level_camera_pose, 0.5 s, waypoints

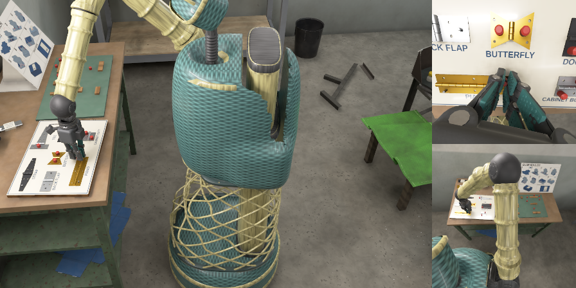R -531 1160 1234, 0 100 0, 25 0 97, 8. Base. Camera 1208, 0 67 74, 100 0 0
R367790558500600500525500597008 B500500500

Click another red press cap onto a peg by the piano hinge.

R367794559500600500525500597005
